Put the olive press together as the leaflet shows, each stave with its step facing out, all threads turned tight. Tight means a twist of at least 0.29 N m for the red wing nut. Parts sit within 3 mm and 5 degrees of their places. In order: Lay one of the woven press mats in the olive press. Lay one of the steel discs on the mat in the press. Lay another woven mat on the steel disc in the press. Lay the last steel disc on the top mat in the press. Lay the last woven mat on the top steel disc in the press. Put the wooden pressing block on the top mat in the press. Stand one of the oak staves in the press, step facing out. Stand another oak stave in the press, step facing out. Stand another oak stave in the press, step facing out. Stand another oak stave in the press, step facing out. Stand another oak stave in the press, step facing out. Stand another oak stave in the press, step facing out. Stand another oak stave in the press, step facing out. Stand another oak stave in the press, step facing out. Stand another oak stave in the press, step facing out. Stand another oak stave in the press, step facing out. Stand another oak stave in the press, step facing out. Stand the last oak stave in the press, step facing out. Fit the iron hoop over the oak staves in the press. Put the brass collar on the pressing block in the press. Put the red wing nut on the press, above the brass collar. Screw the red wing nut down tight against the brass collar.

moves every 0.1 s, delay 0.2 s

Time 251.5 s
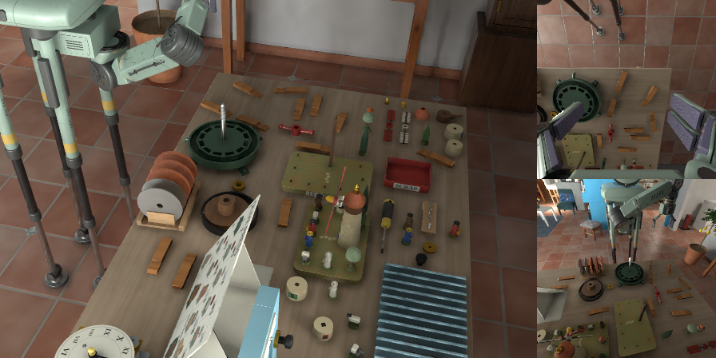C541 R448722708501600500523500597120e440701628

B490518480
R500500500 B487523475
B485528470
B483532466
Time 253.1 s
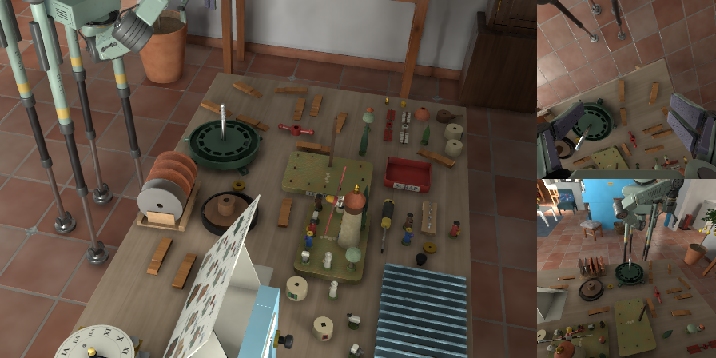C541 R442722718500600500562500578120e401701648

B488522477
B491517481
B494511487
B496506493
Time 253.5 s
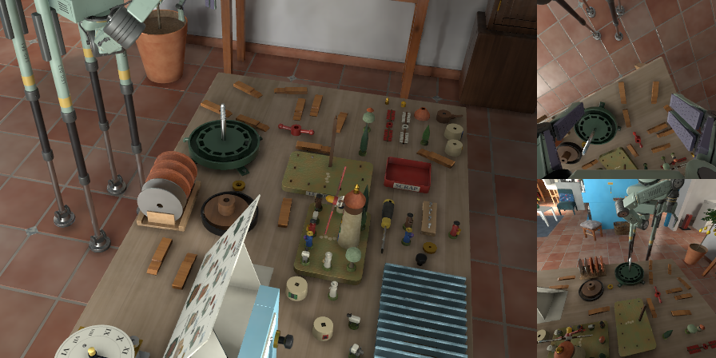C541 R442722720500600499568500573120e395701653

hold
hold
hold
hold
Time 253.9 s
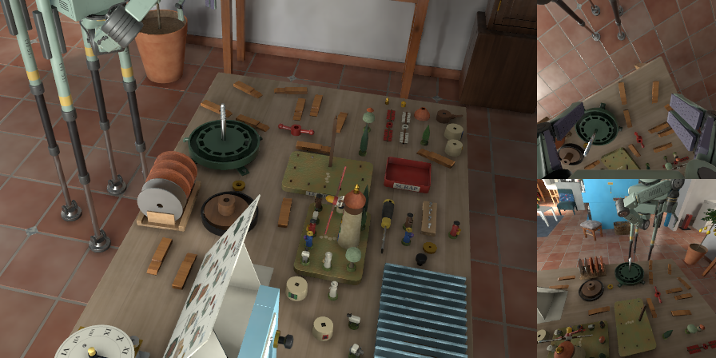C541 R441722720500600499569500572120e394701654

hold
R499505487501508499460
R498511473502517498460
R497516458504525497460
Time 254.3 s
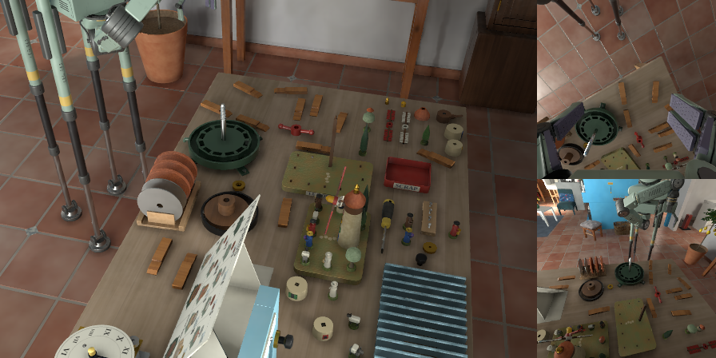C541 R441723718501600500572500569119e392702653

R496518449505531496460
R495520442506535496460
R495519439507535496460
R495518440508535496460
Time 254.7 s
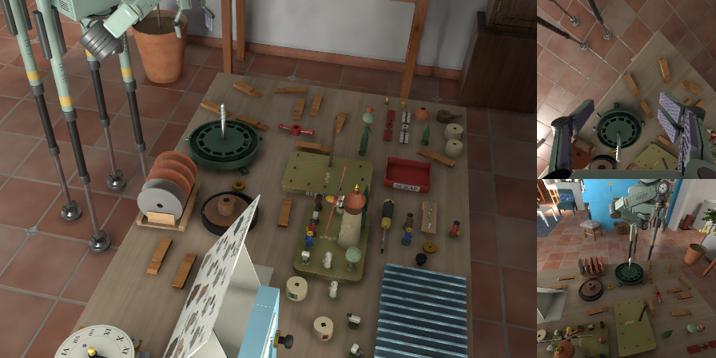C541 R440730700506600505593492537093e379708645

R495517439508535496460e448519494
R495517438508535497460e446505503
R495516439508535498464e454502506
R494516438508536498500e463507505
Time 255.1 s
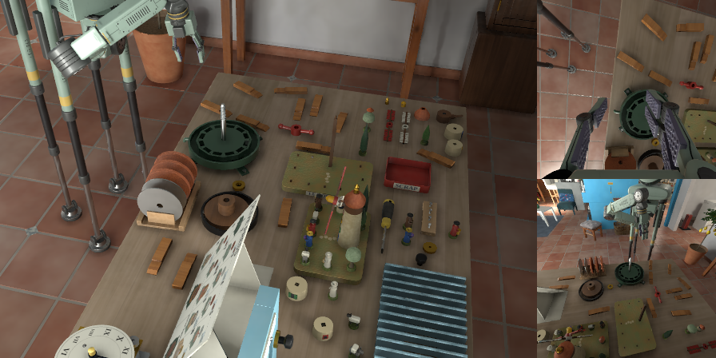C541 R439738673516598512598486484056e355719639

R494516438507536498500
R494516439505536498500
R493517439505536499500
R491517439504536499500
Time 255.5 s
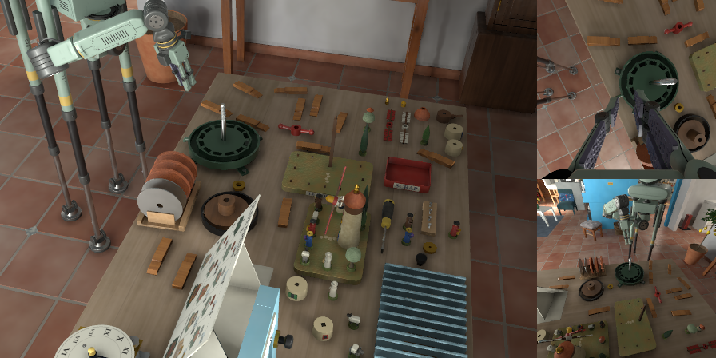C541 R437745646526596512574489434025e339721641

R490516438504536499500e491507501
R489514438504536500500e496506500
R488514440504535500500e500503499
R488514446503531500500
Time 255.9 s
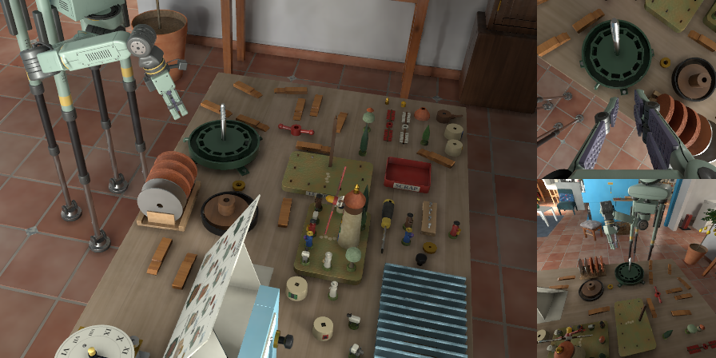C541 R433752619531595504529494405025e332725642

R490515457502525500500
R494518472501516501500
R498519488500507501500
R501512497
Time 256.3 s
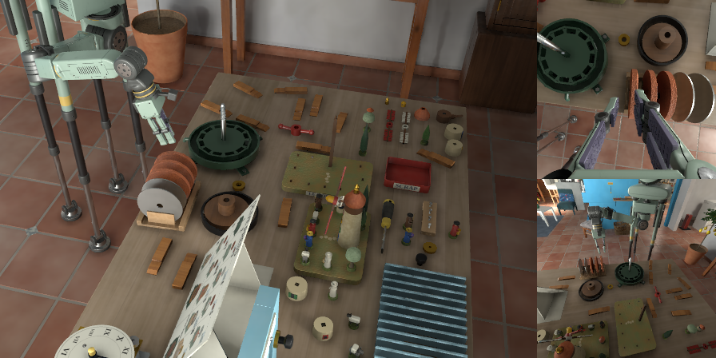C541 R428759597531595496486500401025e332726641

hold
R501500501500500500500
hold
R500501500
R500506500
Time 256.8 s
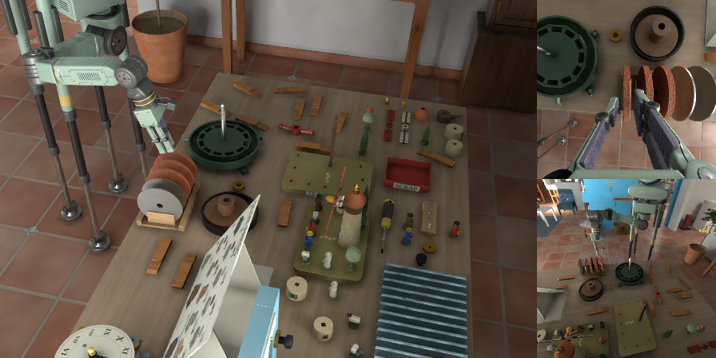C541 R428763595530595495482500402025e332728641

R500513500
R500516500
R500516499
R500515499
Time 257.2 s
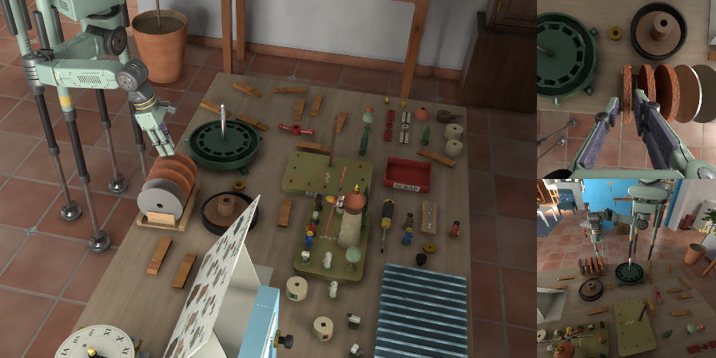C541 R428767596530595495483500402025e332729640

R500514500500500500482
hold
R500503500
hold
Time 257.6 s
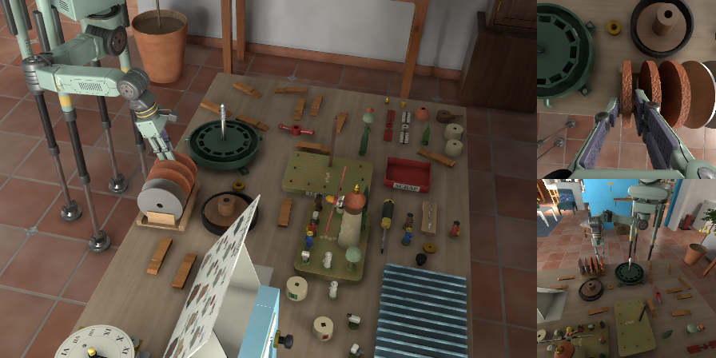C541 R428773595530595495483500402022e331733640

hold
hold
hold
hold
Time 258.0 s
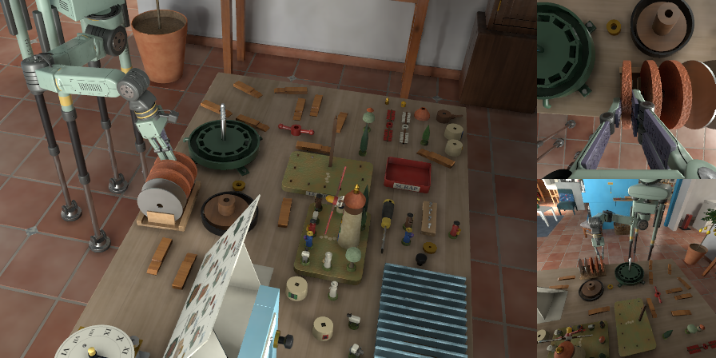C541 R428773595530595495483500402014e331733640

R500498500
R500487500
R500473500
R500463500
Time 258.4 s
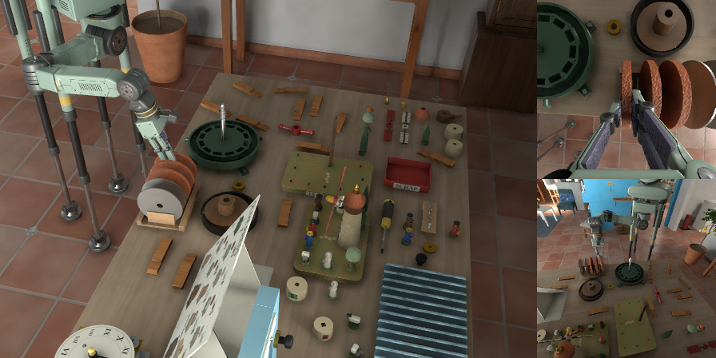C541 R428773595530595495483500402014e331733640

R500457500
R500449500
R501446500501500499500
R507449503508501493500
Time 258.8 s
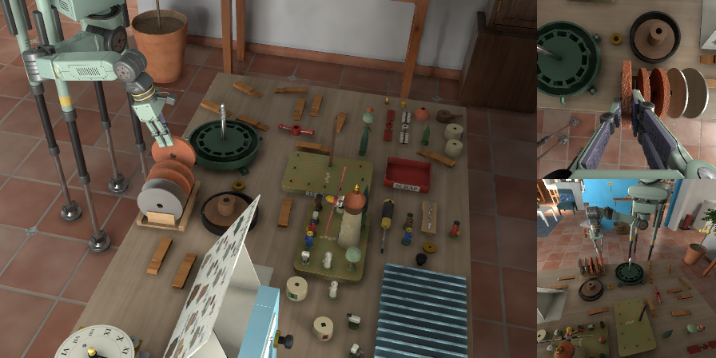C541 R427756595530595495483500402014e333726641

R514459508517502487500
R515476516525504484500
R515490525531506482500
R514501534533508482500
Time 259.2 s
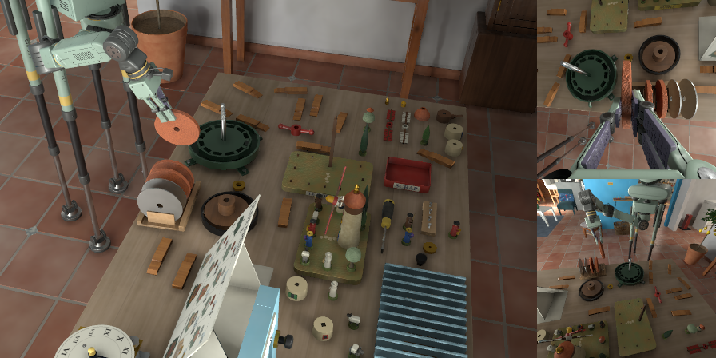C541 R432735599545588515481526405014e341721640

R514505540534509483500
R518505541534511484500
R523505538534513484500
R526510534534514483500
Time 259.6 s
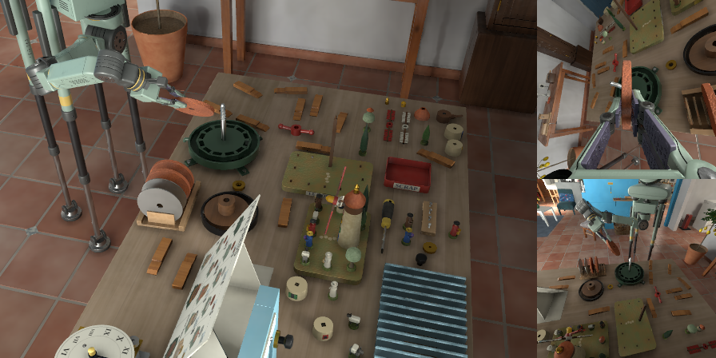C541 R437736613565564542482566427014e336734638

R526518529533513484500
R524527527533512485500
R521532524531510487500
R514529517521506491500
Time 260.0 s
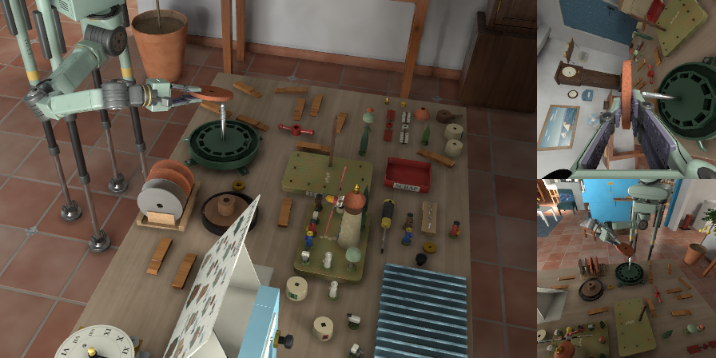C541 R448741627584523549490595472014e327760641

R507525510511503495500
R502515504504501498500
hold
hold
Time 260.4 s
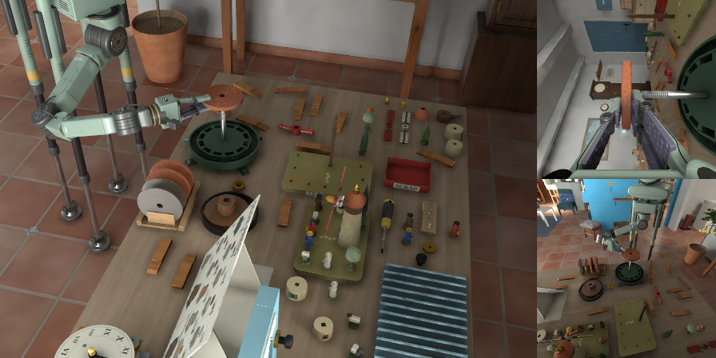C541 R453753633589500545500600500014e325783648

hold
R501506501
R500512501501500499500
R500514500
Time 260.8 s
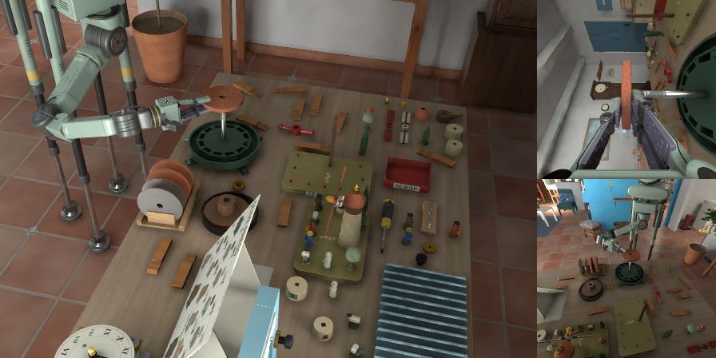C541 R453754633589500545500600499014e325784649

R500514500
R500516500
R500519500499500501500
R500525500499500502500
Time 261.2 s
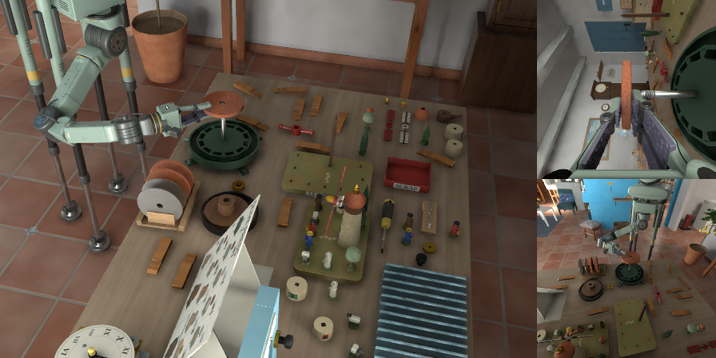C541 R453761634589499545501600500014e325789652

R500530500499500503500
R500534500499500503500
R500534500498500503500
R500530501499500503500
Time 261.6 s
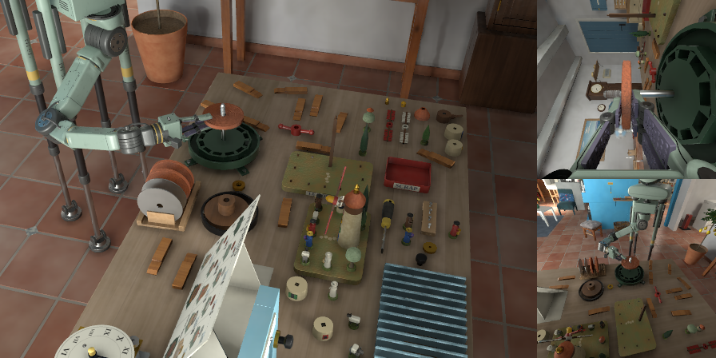C541 R453772633589503545498600499014e325792653

R500524500499500502500
R500518500
R500513500
R500507500
